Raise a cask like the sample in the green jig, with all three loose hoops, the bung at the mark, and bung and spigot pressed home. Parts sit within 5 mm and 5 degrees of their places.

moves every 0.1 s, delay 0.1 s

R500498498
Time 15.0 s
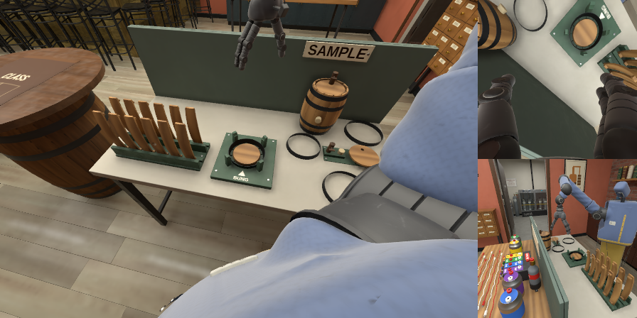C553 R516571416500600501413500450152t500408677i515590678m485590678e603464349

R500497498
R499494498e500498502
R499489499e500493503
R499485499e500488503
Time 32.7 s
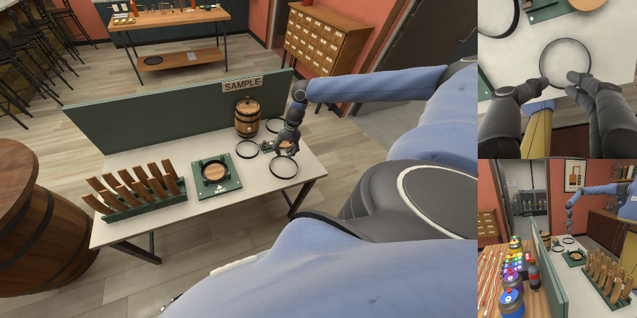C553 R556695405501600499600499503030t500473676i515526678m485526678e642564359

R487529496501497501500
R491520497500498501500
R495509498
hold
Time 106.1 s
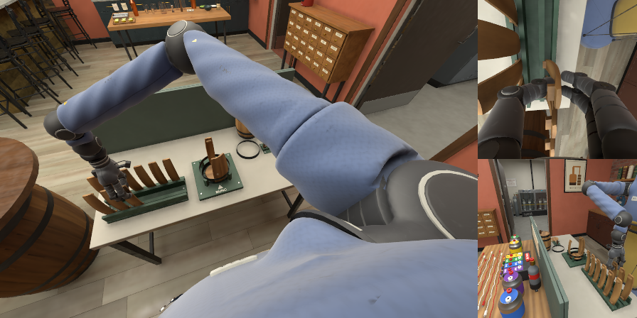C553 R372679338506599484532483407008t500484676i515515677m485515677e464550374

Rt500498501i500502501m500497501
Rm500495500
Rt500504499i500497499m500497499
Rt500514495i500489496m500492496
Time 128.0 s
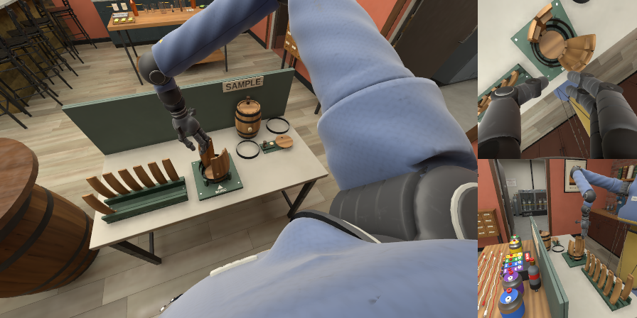C553 R444652378518598493590480460032t500472677i515527678m485527678e522517393

R450495477500512501500
R449497477501512501500
R450498477501512501500
R449499477500512501500
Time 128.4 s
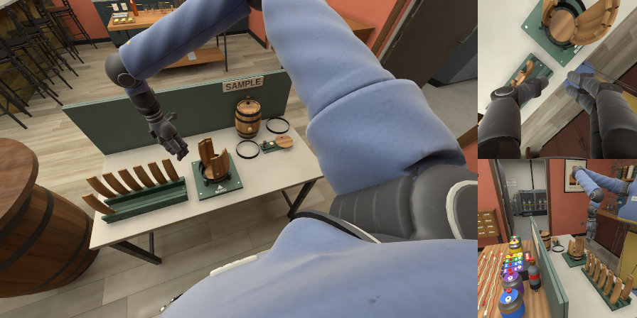C553 R423650369516598491581482445032t500472677i515527678m485527678e505520389

R450500477500512501500e461512490
R450501478501512502500e461511488
R450501477501512502500e461510486
R450502476500512501500e456502480
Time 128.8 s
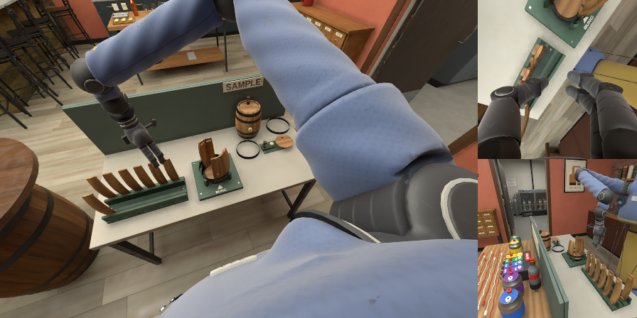C553 R402651360513599489570483431032t500472677i515527678m485527678e488524384

R451503477500512501500e458501479
R450503478500512501500e460509480
R451505478500512501500
R450505477500512501500
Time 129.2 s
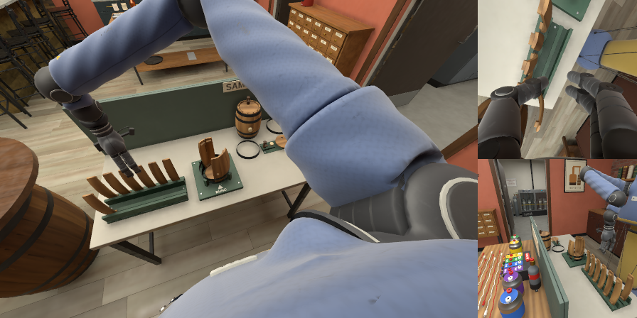C553 R381652351511598486557482420032t500472677i515527678m485527678e470527375

R451506477500512501500
R451507477500511501500
R450507477500511501500
R452508478501509500500
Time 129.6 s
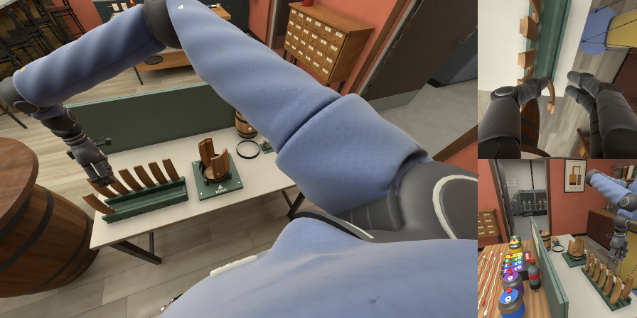C553 R360655341508598484543482411032t500472677i515527678m485527678e454535364

R455508479501508500500e461516466
R463506482500506501500e469513471
R474504488500504501500
R487501494
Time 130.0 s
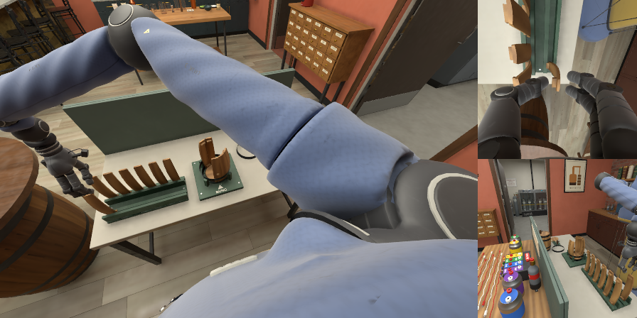C552 R343659334507598483533481407032t500472677i515527678m485527678e442540353

hold
hold
hold
R501499499
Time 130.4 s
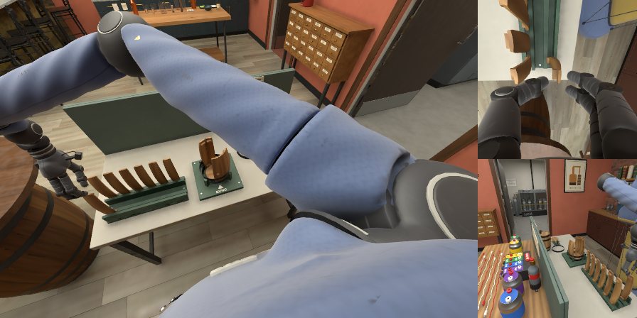C552 R340659333506598483532482407032t500472677i515527678m485527678e440541352

hold
hold
hold
hold
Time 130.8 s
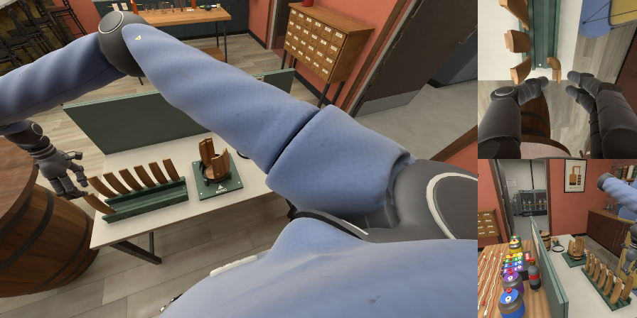C552 R340659333506598483532482407032t500472677i515527678m485527678e441541352

R502499500
hold
R502499500
hold
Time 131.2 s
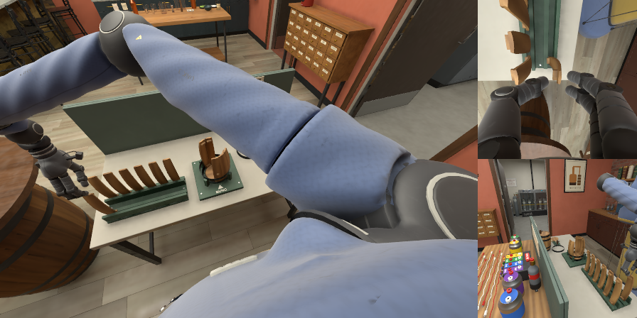C552 R341659333506598483532482407032t500472677i515527678m485527678e441541352

hold
R501508496501500500500
R501518494
R502526493501501500500
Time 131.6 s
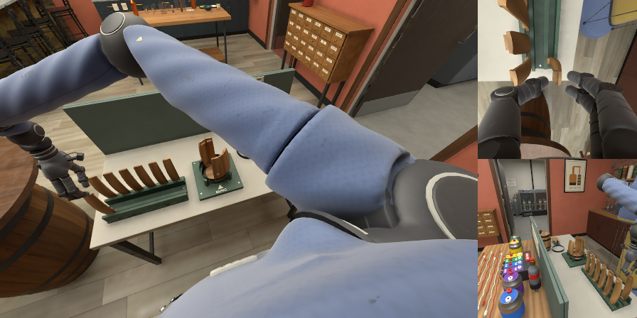C552 R341663332506598484532482407032t500472677i515527678m485527678e440543352

R502527494501501500500
R503526494
R503524493t500505500i500496500m500496500
R503518492t500511500i500489500m500489500
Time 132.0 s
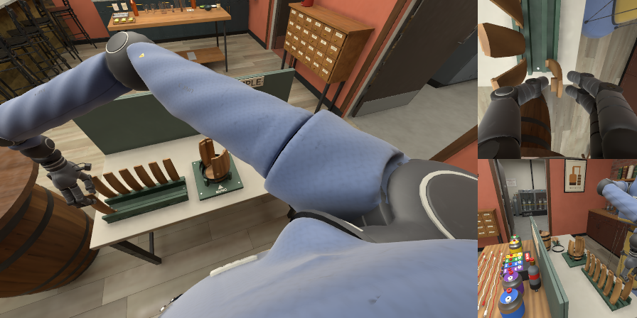C552 R342675330506599484531483407031t500473677i515527678m485526678e439551351

R503514492t500506498i500495499m500495499
R502506495t500503500i500498500m500498500
R501501498t500502500i500499500m500499500
Rt500511497i500492498m500492498
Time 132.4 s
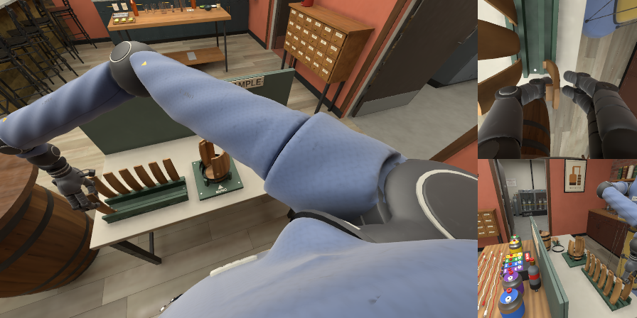C552 R342679328506599484532483407019t500479676i515521678m485521678e439553351

Rt500502500i500497500m500497500
Rt500504500i500496500m500496500
Rt500496502i500498501m500498501
Ri500496501m500496501
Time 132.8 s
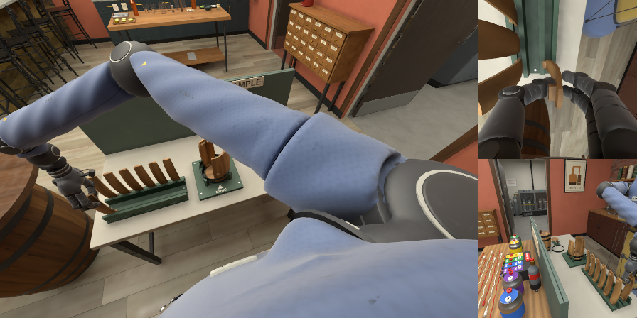C552 R342679328506599484532483407009t500484676i515516678m485516678e439554351

Ri500496500m500496500
Ri500495500m500495500
Ri500495500m500495500
Ri500495500m500495500
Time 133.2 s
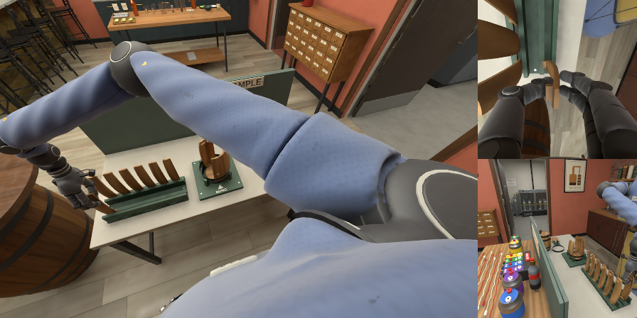C552 R342679328506599484532483407007t500482677i515511678m485511678e439553351

Rt500504499i500497499m500497499
Rt500514495i500492496m500492496
Rt500523490i500486493m500486493
Rt500524488i500483491m500483491
Rt500524488i500482491m500482491
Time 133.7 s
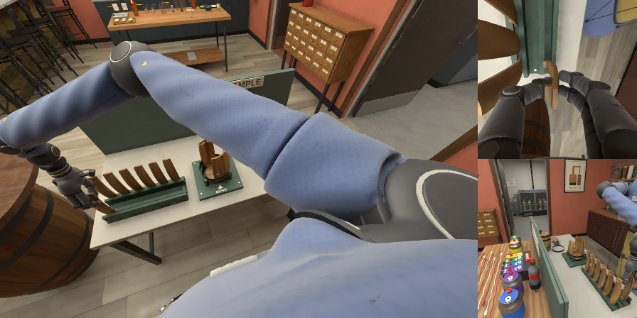C552 R342679328506599484532483407003t500484676i515510678m485510678e439554351

hold
Rt500523489
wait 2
R501488499
R501475500
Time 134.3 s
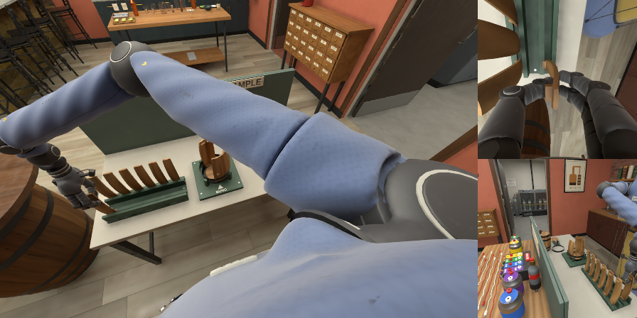C552 R342678328506599484532483407003t500484676i515510678m485510678e439553351

R501461500499500500500
R505453501e506471504
R518456507
R533466512499502500500
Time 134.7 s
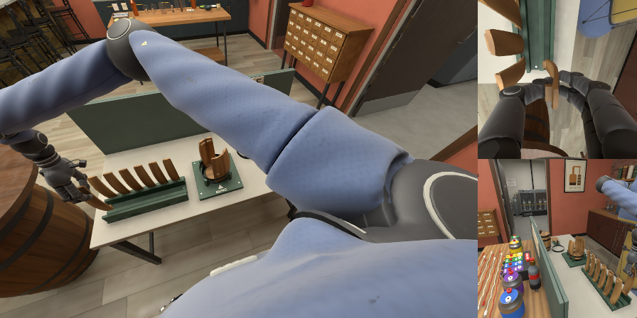C552 R345660329506599484532483407003t500484676i515510678m485510678e444540356

R545480518498509500500
R549490520498517499500
R551496521499524499500e557509545
R551499519499528499500e561511543
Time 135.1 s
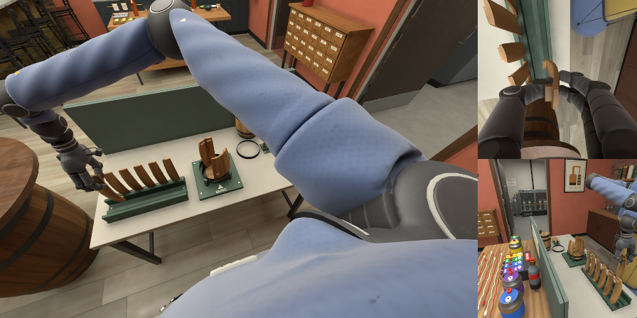C553 R364655337501598482510482402003t500484676i515510678m485510678e465539374

R552499518499531499500
R552499518499531499500
R551499519500531499500
R550499519500531499500e561513525
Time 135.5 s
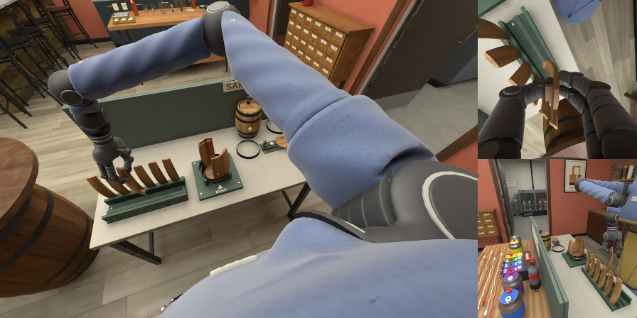C553 R385655346493598483466481408003t500484676i515510678m485510678e493545389

R550500519500531499500e561511521
R549499519500531500500e561510517
R550500519499531500500e563510514
R549498520499530499500
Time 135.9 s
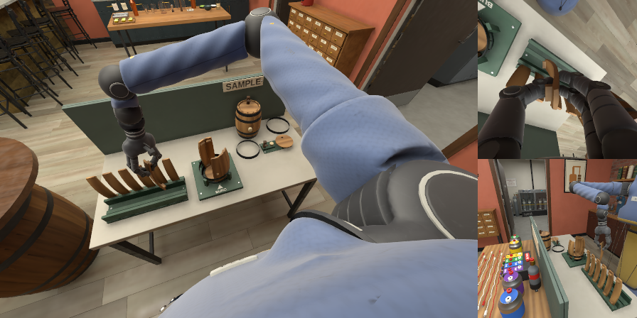C553 R406654355485598487429480433003t500484676i515510678m485510678e519548397

R547499526500531499500
R541498531500532499500
R536500538500532499500e549504503
R531499543500531499500e543501501
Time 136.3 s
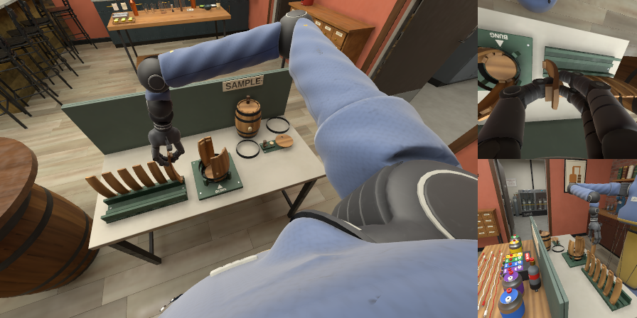C553 R424655369481598495406481472003t500484676i515510678m485510678e542551400

R527498545500530500500e539501499
R526500543500529500500
R521498535500523499500
R516499525501517499500
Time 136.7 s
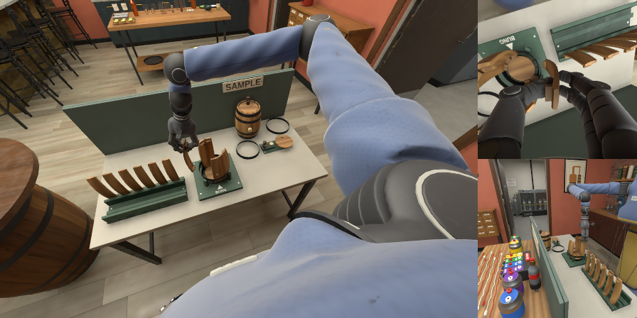C553 R435655387481598501403481512003t500484676i515510678m485510678e556552399

R507499512501509500500
R501498503501503500500
hold
hold
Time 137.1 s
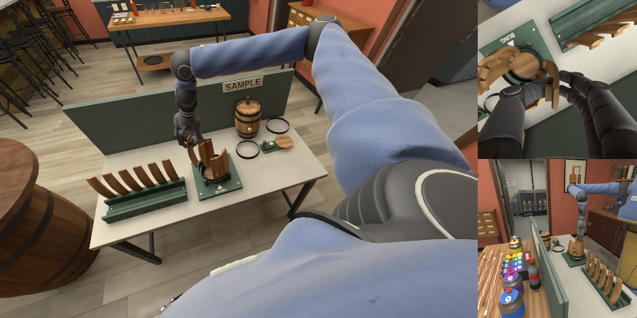C553 R437655391481598504404481520003t500484676i515510678m485510678e558553399

hold
hold
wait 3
R498498497
hold
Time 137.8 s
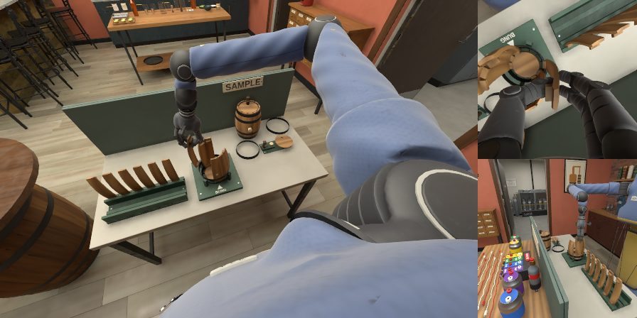C553 R437655391481598504404481520003t500484676i515510678m485510678e558553399

hold
hold
R506503506
R512509514
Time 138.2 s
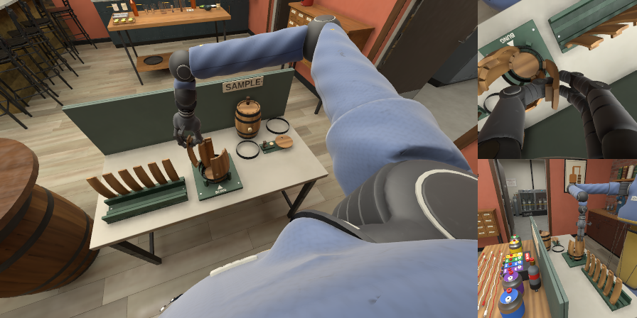C553 R437655391481598504404481519003t500484676i515510678m485510678e559553399

R512519513e513511499
R508526507e505513500
R504529502
R501526500
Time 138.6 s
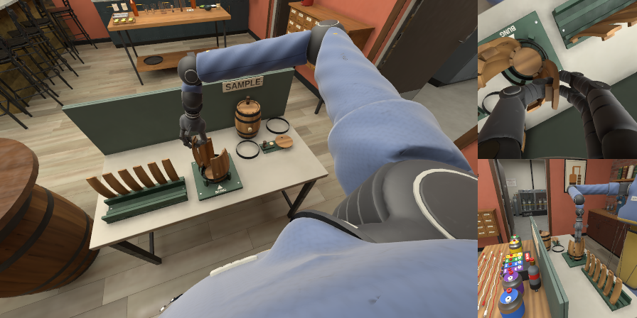C553 R441664396481598504404481520003t500484676i515510678m485510678e561557399

R501522499
R500518498500500500500
R501515499
R501513499
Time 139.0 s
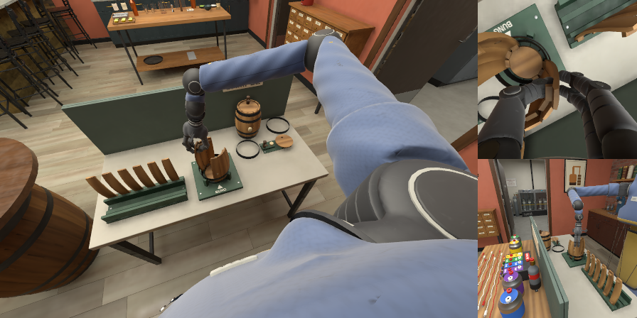C553 R442674396481598503404481520003t500484676i515510678m485510678e561562398

R500508499
hold
hold
Rt500517492i500486494m500486494
Rt500506498i500495498m500495498
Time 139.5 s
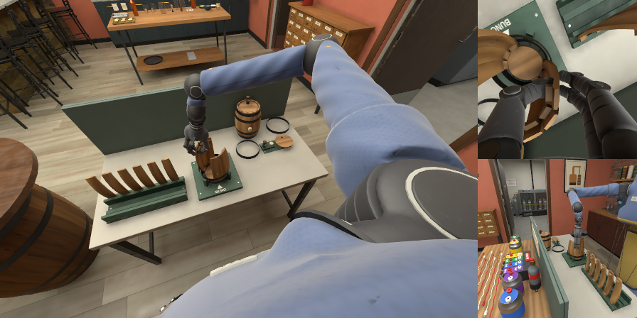C553 R442677396481598504404481519004t500484676i515510678m485510678e561564398

Rt500499500i500501500m500501500
Rt500498500i500502500m500502500
Rt500497500i500503500m500503500
Rt500497500i500503500m500503500
hold
Rt500499500i500505500m500504500
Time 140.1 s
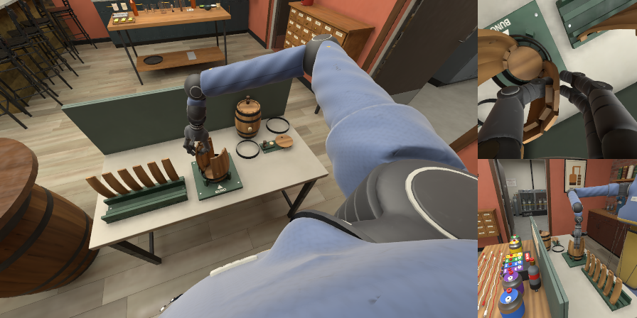C553 R442677396481598504404481520011t500480676i515513678m485514678e561564398

Rt500498500i500506500m500506500
R502495498t500492500i500512500m500512500
R504492498
R505488498e506493499
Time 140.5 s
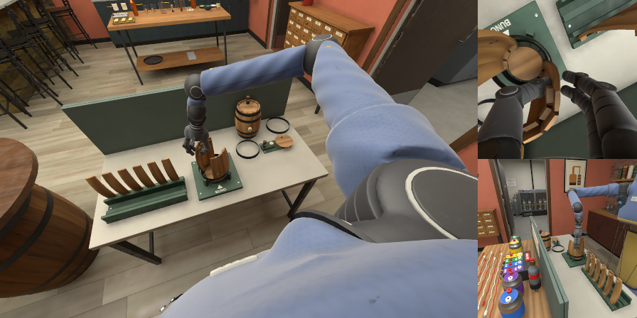C553 R443676396481598504404481520023t500476676i515522678m485521678e563563398

R505484497e506490500
R506475497e508486499
R506468496500498499500m500501500
R497459496501490498500
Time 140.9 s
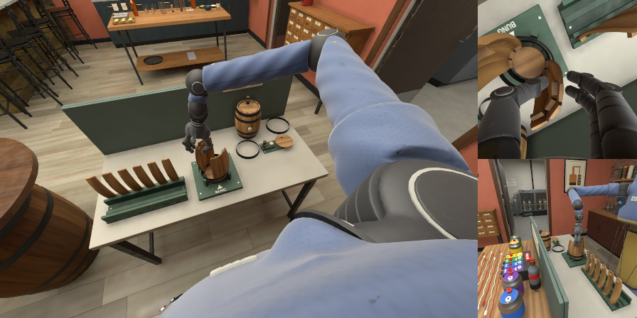C553 R445669395481598504404481519032t500472676i515526678m485526678e566558398

R489464490501481497500
R480471490502471496500e473478503
R476485489502463495500e463482503
R474493489501460495500e459486502
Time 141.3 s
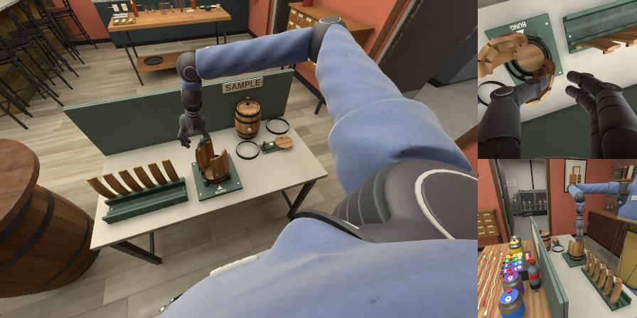C553 R440656392485599501402485487032t500472676i515527678m485527678e555549399

R474495490501460496500e460485501
R475498489500460497500e459476499
R475499489500459498500e457474497
R475501489499459498500e458483496
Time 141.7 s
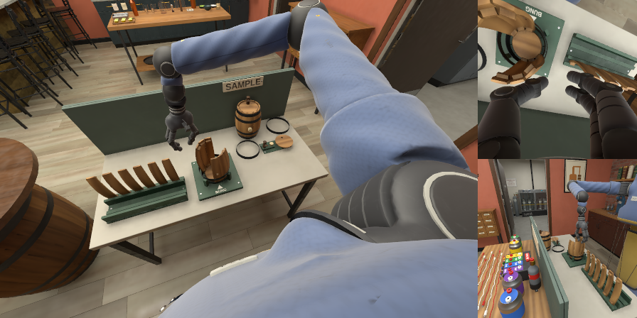C553 R429655388492600494426490434032t500472676i515527678m485527678e538540398

R475503489498459499500e458491495
R475504490498459500500
R476504490497460500500
R475505489496461501500
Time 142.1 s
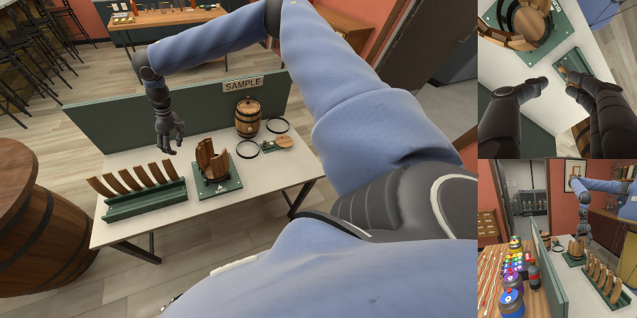C553 R420657384499599488476489404032t500472676i515527678m485527678e521535396

R474505489496462501500
R477504490497469501500e464496491
R481502491497478501500e472496492
R490501494499488501500
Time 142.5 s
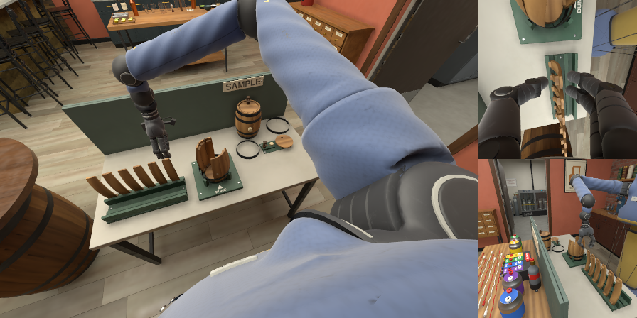C553 R410659380505599484525483405032t500472676i515527678m485527678e506533392

hold
hold
hold
hold
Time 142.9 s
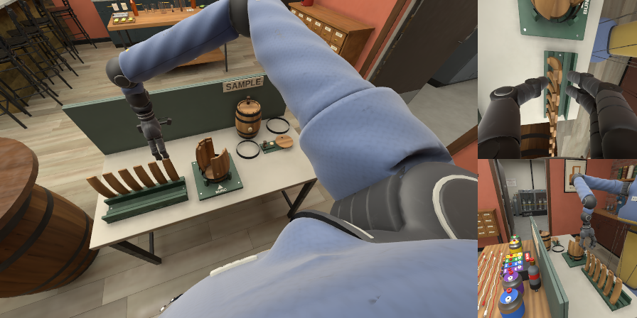C553 R408659380506598483532482407032t500472676i515527678m485527678e505533392

hold
R499508496
R501518494
R502525493
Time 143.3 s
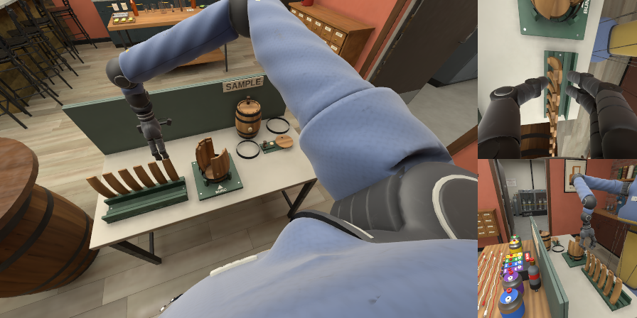C553 R408662379506598484532483407032t500472676i515527678m485527678e504536392

R502526493
R502526492
R502522492t500504500i500496500m500496500
R502518492t500511500i500489500m500489500
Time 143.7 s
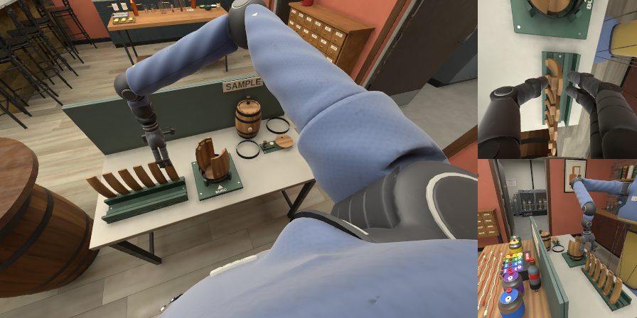C553 R409673376506598483532482407032t500472676i515527678m485527678e503543393

R502513492t500505499i500496499m500495499
R501506494t500502500i500498500m500498500e497504499
Rt500501500i500499500m500499500
Rt500511497i500491498m500491498
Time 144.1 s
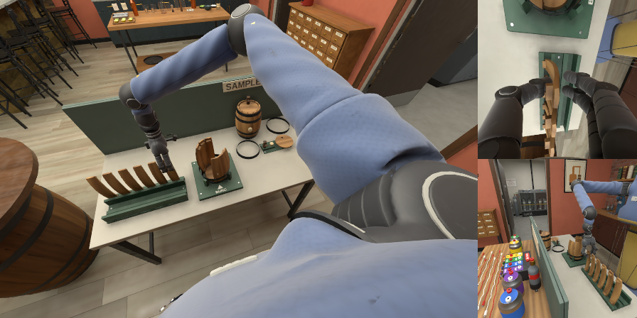C553 R410678374506598484532483407020t500478676i515521678m485521678e502545393

Rt500502500i500497500m500497500
Rt500503500i500496500m500496500
Rt500501502i500498501m500498501
Ri500496501m500496501
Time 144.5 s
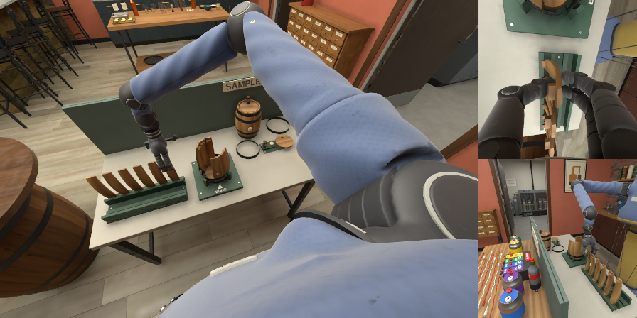C553 R410678374506598484532483407011t500483676i515516678m485516678e503545393

Rt500504500i500496500m500496500
Rt500499500i500499500m500495500
Rt500506498i500496498m500496498
Rt500515493i500489495m500490495
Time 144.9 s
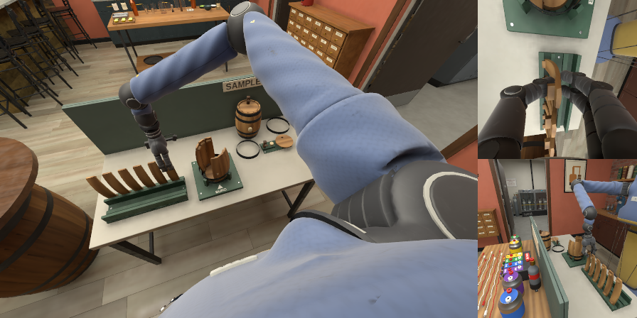C553 R410678374506598484532483407007t500484677i515514678m485513679e503545393

Rt500524488i500483492m500485492
Rt500523488i500482492m500483492
hold
hold
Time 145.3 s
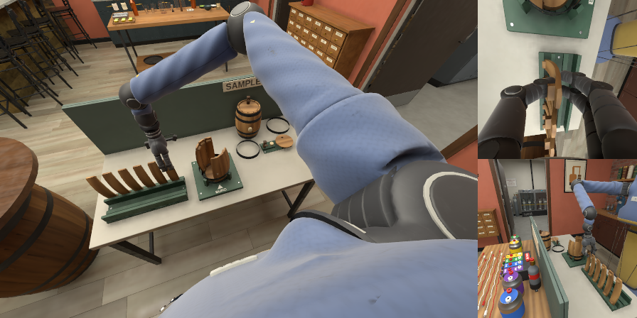C553 R410678374506598484532483407003t500487676i515512677m485512677e503545393

R500488499
R500476499
R500462500
R501455502499500499500
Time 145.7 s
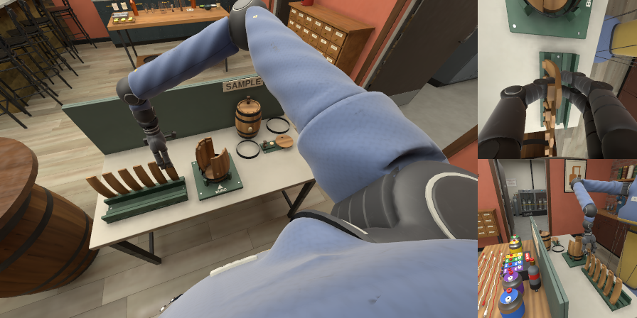C553 R410669375505598484532483407003t500487676i515512677m485512677e505539393

R508457514
R515467527499499500500e516477501
R522480539499493500500e515481501
R526490545499486500500
